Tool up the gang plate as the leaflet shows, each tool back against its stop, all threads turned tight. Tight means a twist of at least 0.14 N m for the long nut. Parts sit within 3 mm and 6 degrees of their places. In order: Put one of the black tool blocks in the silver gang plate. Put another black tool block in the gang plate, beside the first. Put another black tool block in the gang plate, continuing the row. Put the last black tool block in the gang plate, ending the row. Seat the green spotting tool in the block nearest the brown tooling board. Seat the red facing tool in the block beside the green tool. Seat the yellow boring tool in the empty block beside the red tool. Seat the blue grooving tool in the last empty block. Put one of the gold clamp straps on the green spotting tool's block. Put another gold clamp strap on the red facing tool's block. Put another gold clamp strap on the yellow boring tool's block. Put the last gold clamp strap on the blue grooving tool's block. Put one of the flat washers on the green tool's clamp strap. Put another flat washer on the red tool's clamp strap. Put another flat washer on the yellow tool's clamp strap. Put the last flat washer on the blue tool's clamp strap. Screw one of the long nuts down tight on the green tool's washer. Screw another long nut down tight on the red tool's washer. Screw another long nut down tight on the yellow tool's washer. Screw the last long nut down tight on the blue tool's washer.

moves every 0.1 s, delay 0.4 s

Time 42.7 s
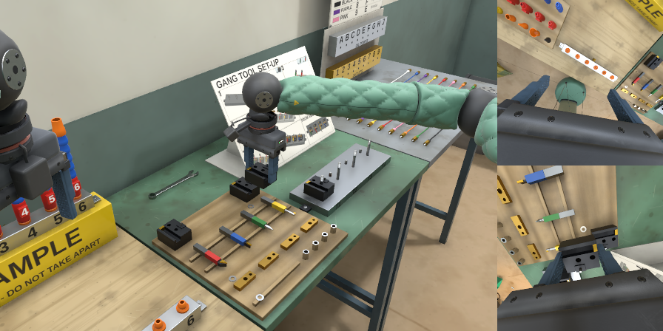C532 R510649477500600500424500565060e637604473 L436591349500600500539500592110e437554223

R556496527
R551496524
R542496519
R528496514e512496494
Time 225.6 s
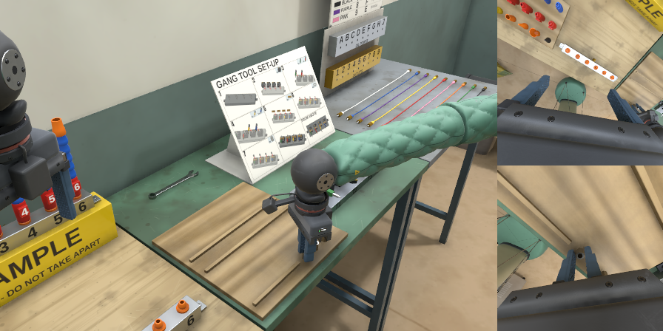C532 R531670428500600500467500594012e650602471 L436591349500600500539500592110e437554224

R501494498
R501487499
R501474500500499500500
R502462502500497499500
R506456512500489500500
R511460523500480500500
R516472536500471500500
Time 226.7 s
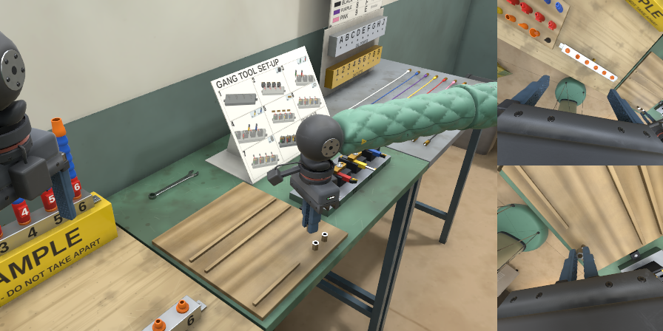C532 R533652434499600500452500588012e655595469 L436591349500600500539500592110e437554224

R521498550501459500500
R521498549501459500500e512494494
R522498551500458500500
R521498551500459500500
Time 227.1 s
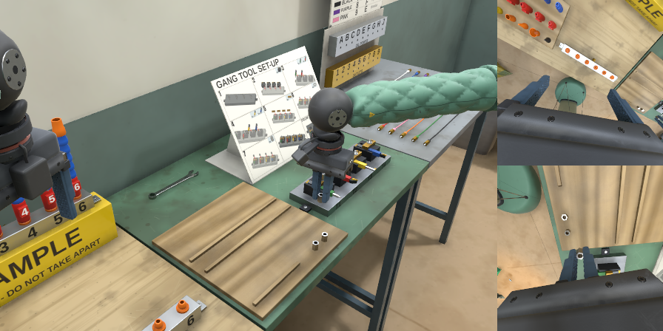C532 R542649454500600499413501549012e668585465 L436591349500600500539500592110e437554224

R521499549501459500500
R520500546501461500500
R518502541501465500500
R514504530501475500500
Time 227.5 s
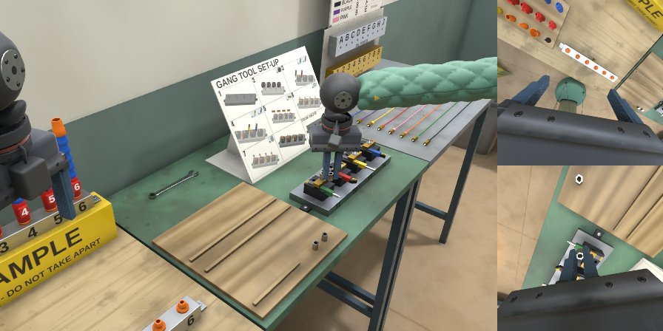C532 R551649476500600499400500490012e676579460 L436591349500600500539500592110e437554224

R508503517501485500500
R504501507501493500500
hold
hold
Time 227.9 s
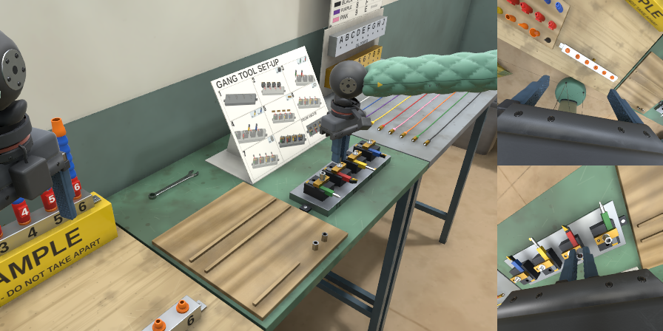C532 R559650497500600499421500438012e679576459 L436591349500600500539500592110e437554224

R500498498500500500500
hold
hold
R501502499
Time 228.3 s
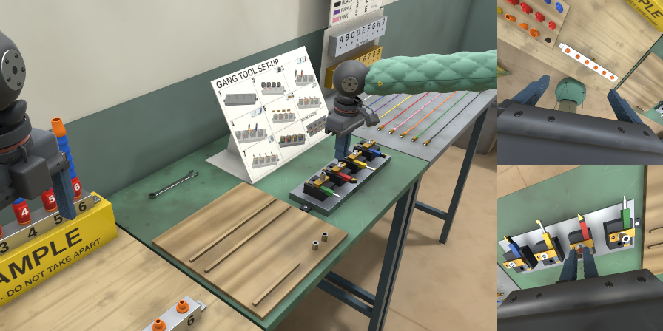C532 R561651502500600500431500428012e679575458 L436591349500600500539500592110e437554223

R501505499
R501505499
R500504499
R500503499
R501503498
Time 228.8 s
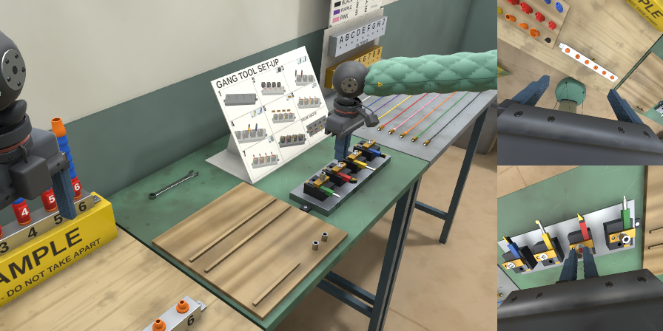C532 R561652502500600500431500428012e679576458 L436591349500600500539500592110e437554224

R501502498
R501501499
R501501499
R501501499500504500500
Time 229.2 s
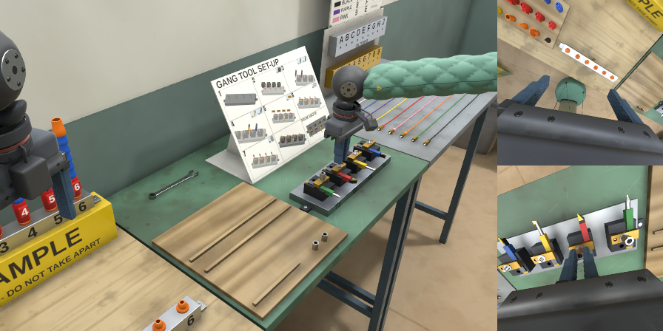C532 R561655502500600500431500428012e678576459 L436591349500600500539500592110e437554224

R501501499500523500500
R501501499500544500500
R501501499500554500500e494508504
R501502499500557500500
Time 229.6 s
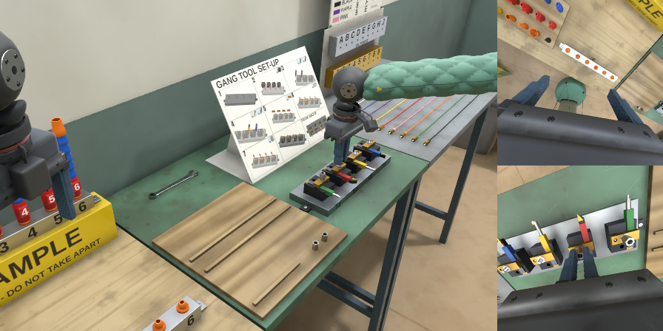C532 R561655502500600500430500428012e678576459 L436591349500600500539500592110e437554224

R501501499500558500500
R501502499500557500500
R501501499500556500500
R501501499500557500500
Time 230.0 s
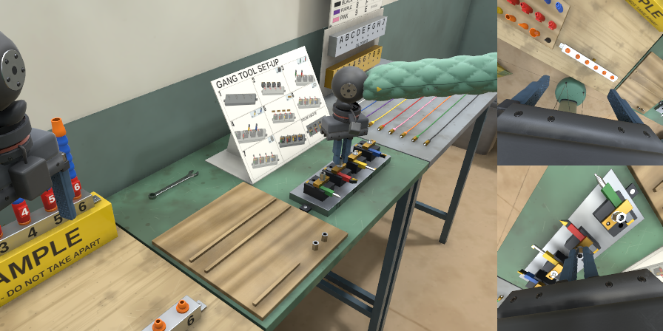C532 R561655502500600500402500482012e678576459 L436591349500600500539500592110e437554224

R501501499500558500500e494508504
R501501499500557500500
R501501499500558500500
R501501499500558499500
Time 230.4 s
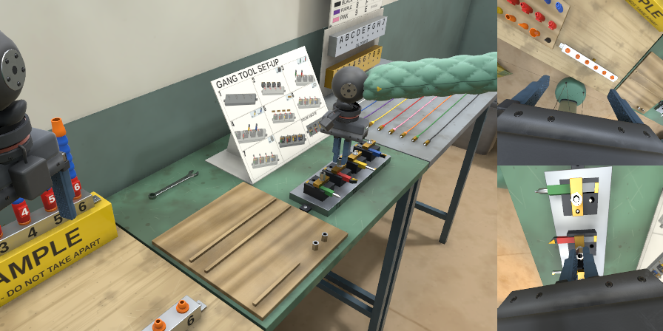C532 R561655502500600500420500561012e678576459 L436591349500600500539500592110e437554224

R501501499500557499500
R501501499500557500500
R501501499500556500500e494507504
R501501499500557500500
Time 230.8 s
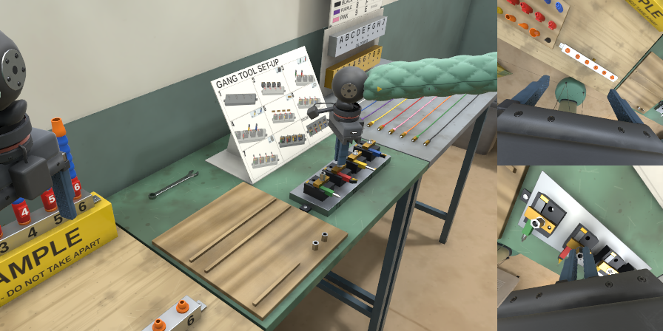C532 R561655502500600500492500600012e678576459 L436591349500600500539500592110e437554224

R501501499500557500500
R501501499500556500500
R501501499500557500500e494508504
R501501499500557500500
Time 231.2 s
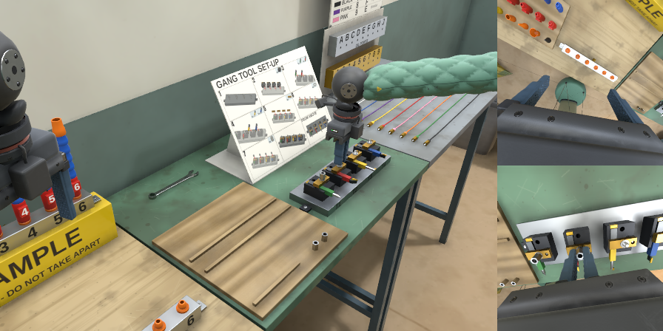C532 R561655502500600500568500573012e678575459 L436591349500600500539500592110e437554224

R501501499500557500500
R501502499500557500500
R501502499500558500500
R501501499500557500500
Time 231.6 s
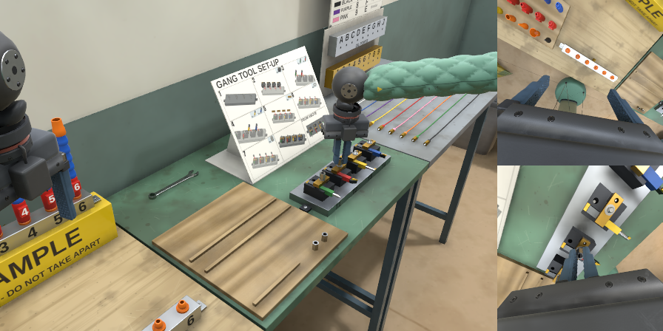C532 R561655502500600500600500499012e678575459 L436591349500600500539500592110e437554224

R501501499500555500500e494507504
R501501499500539500500
R501501499500516500500
hold
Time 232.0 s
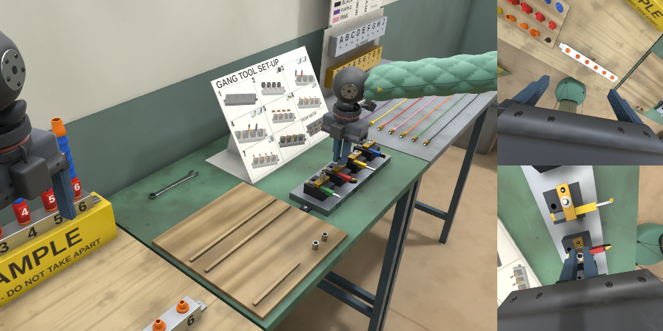C532 R561655502500600500567500426012e678575459 L436591349500600500539500592110e437554224

hold
R501501499500500500510
R501501499500500500509
hold
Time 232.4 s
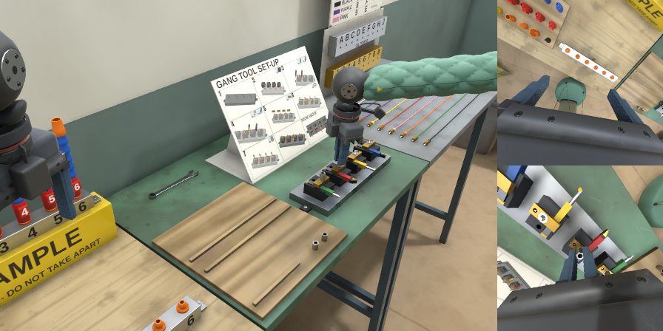C532 R561655502500600500528500404012e678575459 L436591349500600500539500592110e437554224

hold
R500497498500492500500
R500495498500471500500
R500495498500452500500
R501496499500444500500
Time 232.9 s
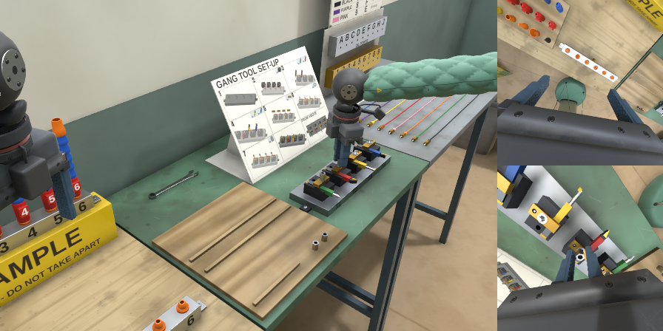C532 R561656502500600500528500404021e678575459 L436591349500600500539500592110e437555224

R501498499500444500500e495509504
R501498499500443500500
R500498499500444500500
R501499499500444500500
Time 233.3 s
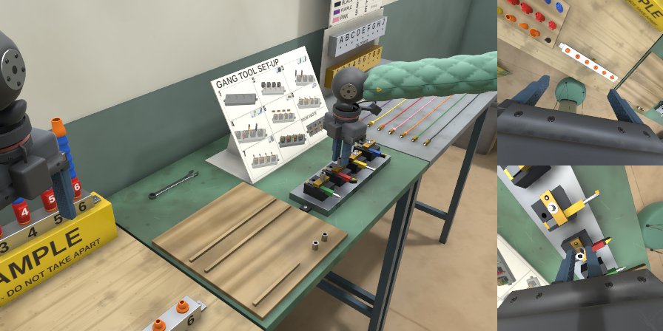C532 R561655502500600500562500422021e678575459 L436591349500600500539500592110e437554223

R501498498500444501500
R501498498500443501500
R501498499501444500500e494508504
R500498499501445500500
